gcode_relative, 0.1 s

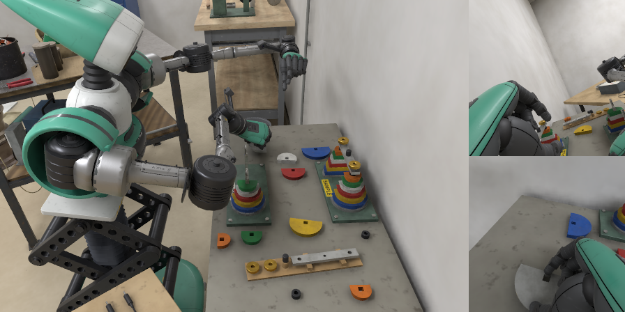R 461 228 863, 2 52 -85, 100 -2 0, 26, tips 16 18 124, 15 75 125, 6 44 68, -10 40 60, -21 40 55. L 559 269 1048, -16 -73 -66, -18 68 -71, 17, tips 15 -25 125, 16 -69 125, 7 -44 74, -10 -40 66, -21 -39 60. Base. Camera 423 -850 1531, -3 83 -56, 100 1 -5

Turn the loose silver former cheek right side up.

T1 G91 G1 X-0.3 Y-0.1 Z0.4 A0.0 B0.0 C0.0 S11.2
T1 M100 (middle) 0.0 0.0 -1.0
T1 M100 (ring) 0.0 0.9 -1.8
T2 G91 G1 X0.0 Y0.0 Z0.0 A0.0 B0.0 C0.0 S17.0
